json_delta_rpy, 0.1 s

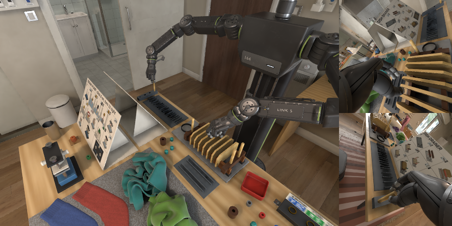R 339 -585 102, -1 1 -100, 68 73 0, 8, tips 13 29 105, 20 49 106, 5 48 105, -8 34 55, -18 33 50. L 443 70 159, 1 0 -100, -72 70 0, 28, tips 13 -19 105, 20 -59 106, 6 -60 105, -9 -34 55, -18 -32 50. Base. Camera 917 368 734, -46 -61 -65, -79 61 -2

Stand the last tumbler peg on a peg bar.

{"right": {"grip": 0.00, "thumb": {"thumb_x": 0.0, "thumb_y": -1.8, "thumb_z": -0.3}, "index": {"index_x": 0.1, "index_y": -1.7, "index_z": 0.1}, "middle": {"middle_x": 0.1, "middle_y": 1.5, "middle_z": 0.2}}}
